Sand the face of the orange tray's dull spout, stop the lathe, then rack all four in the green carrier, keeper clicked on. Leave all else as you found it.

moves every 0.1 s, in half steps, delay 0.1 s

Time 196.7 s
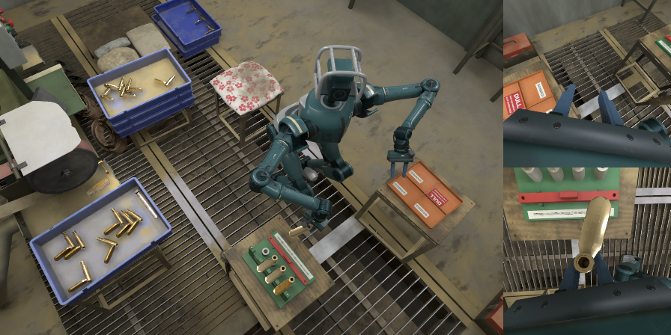C561 R565893379483598490423493564027e505829413 L683873440506575435401510502043e723822538

R392488459475478512500 L511486515509472508500
R391488462474478510500 L511486515507472508500
R393486461472478511500 L511486515507474508500
R394492458474480510500 L512486517508474506500
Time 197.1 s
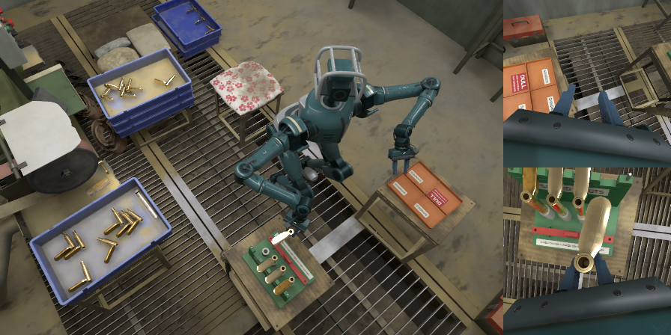C561 R542891371480593469414499551027e489836427 L685870443514580441402505483043e722819537

R398504457476482510500 L512486517508472506500
R411522459482486508500 L511486515507474508500
R433538463 L511488513507476508500
R457544470497498503500 L508490512506480506500
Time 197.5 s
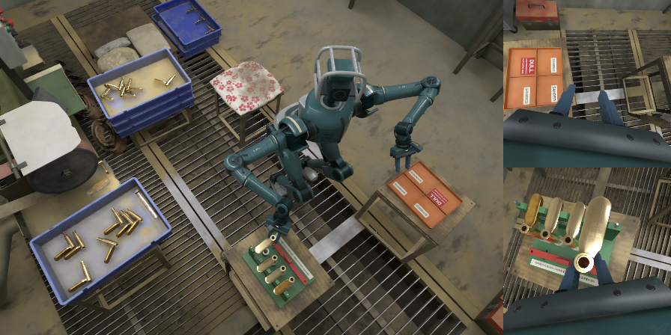C561 R524896363480587456409500542027e481842439 L688867447521583449407501464043e721816536

R472538478 L505492509506484504500
R483522487 L504494507503490503500
R494508494
hold
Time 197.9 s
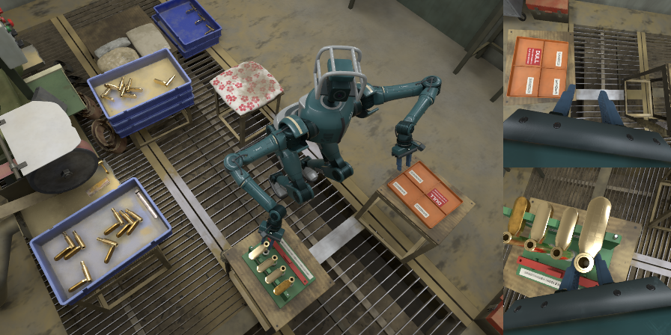C561 R519902359479587455409500541027e481842439 L689865448523585453410500457043e721815535

R500496500498500501500
R500496500
hold
hold
R502500499498500501500
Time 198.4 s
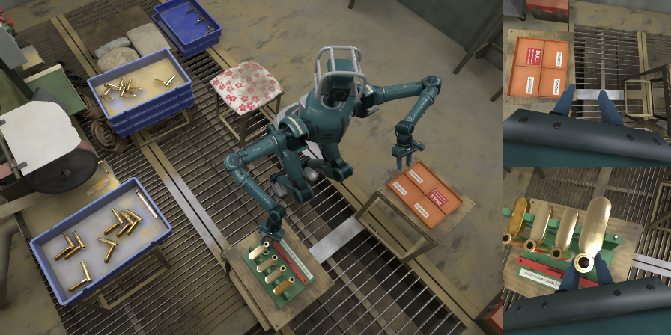C561 R519902359479587455409500541027e481842439 L689865448523585453410500457043e721815535

R502502499494502502500
R504506499491504505500
R503506497491504505500
R501506497492504502500
